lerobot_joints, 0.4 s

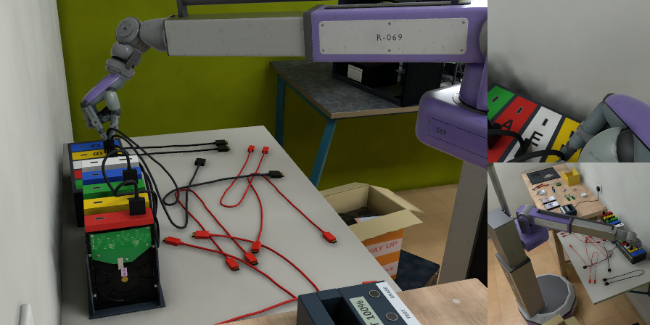R joints 58 83 289 35 -74 -40, 561 -586 122, -2 39 -92, 95 -28 -13, 0, tips 15 41 123, 17 55 121, 6 35 80, -8 29 67, -17 31 59. Torso joints 705. Base. Camera 971 518 604, -52 -74 -43, -82 57 2
{"j1.pos": 58.0, "j2.pos": 83.2, "j3.pos": 288.9, "j4.pos": 34.9, "j5.pos": -74.5, "j6.pos": -39.9, "grip.pos": 0, "thumb_x.pos": 15.5, "thumb_y.pos": 40.6, "thumb_z.pos": 123.0, "index_x.pos": 16.9, "index_y.pos": 54.9, "index_z.pos": 120.8, "middle_x.pos": 6.2, "middle_y.pos": 35.4, "middle_z.pos": 80.5, "ring_x.pos": -8.2, "ring_y.pos": 28.8, "ring_z.pos": 67.2, "little_x.pos": -17.0, "little_y.pos": 31.0, "little_z.pos": 58.8, "t1.pos": 705.0, "forward.pos": 0.0, "left.pos": 0.0, "turn_left.pos": 0.0}

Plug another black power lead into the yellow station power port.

{"j1.pos": 57.9, "j2.pos": 82.5, "j3.pos": 288.2, "j4.pos": 34.7, "j5.pos": -73.8, "j6.pos": -40.2, "grip.pos": 0, "thumb_x.pos": 15.4, "thumb_y.pos": 49.2, "thumb_z.pos": 120.7, "index_x.pos": 16.2, "index_y.pos": 56.9, "index_z.pos": 120.8, "middle_x.pos": 6.1, "middle_y.pos": 34.7, "middle_z.pos": 81.6, "ring_x.pos": -8.2, "ring_y.pos": 30.5, "ring_z.pos": 72.9, "little_x.pos": -17.2, "little_y.pos": 31.8, "little_z.pos": 66.8, "t1.pos": 703.9, "forward.pos": 0.0, "left.pos": -0.1, "turn_left.pos": 0.0}
